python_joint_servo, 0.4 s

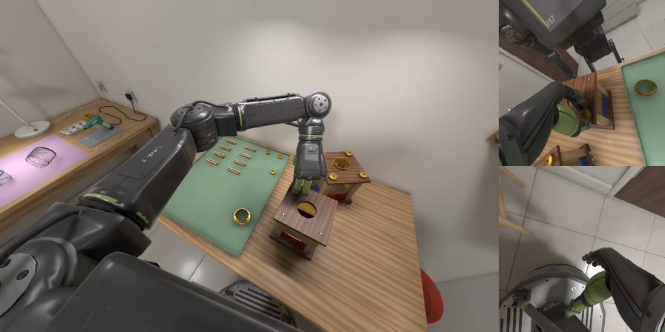R joints -35 14 -4 41 -94 9 -133, -63 -312 445, 37 52 -77, -38 -67 -64, 96, tips 15 -12 123, 21 106 124, 4 106 125, -13 107 122, -28 104 102. L joints 87 8 -86 68 123 -101 -100, 414 -17 1017, -1 0 -100, 96 26 -1, 21, tips 15 -28 124, 24 -64 125, 6 -65 125, -10 -43 56, -22 -42 51. Torso joints 456. Base. Head 19 48. Camera 96 24 1424, 63 22 -74, 32 -95 0
right.servo_j([-0.617, 0.236, -0.067, 0.723, -1.636, 0.150, -2.319])
right.gripper.move(0.096)
right.move_thumb(0.015, -0.012, 0.123)
right.move_index(0.021, 0.106, 0.124)
right.move_middle(0.004, 0.106, 0.125)
right.move_ring(-0.013, 0.107, 0.122)
right.move_little(-0.028, 0.104, 0.102)
left.servo_j([1.522, 0.136, -1.498, 1.189, 2.148, -1.758, -1.748])
left.gripper.move(0.021)
left.move_thumb(0.015, -0.028, 0.124)
left.move_index(0.024, -0.064, 0.125)
left.move_middle(0.006, -0.065, 0.125)
left.move_ring(-0.010, -0.043, 0.056)
left.move_little(-0.022, -0.042, 0.051)
torso.move(0.456)
base.move(0.000, 0.000, 0.000)
head.move(0.329, 0.837)

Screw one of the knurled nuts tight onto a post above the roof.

right.servo_j([-0.616, 0.235, -0.065, 0.721, -1.632, 0.150, -2.326])
left.servo_j([1.518, 0.260, -1.499, 1.341, 2.148, -1.534, -1.447])
left.gripper.move(0.031)
left.move_thumb(0.014, -0.024, 0.124)
left.move_index(0.024, -0.069, 0.125)
left.move_middle(0.006, -0.070, 0.125)
left.move_ring(-0.010, -0.041, 0.063)
left.move_little(-0.021, -0.040, 0.057)
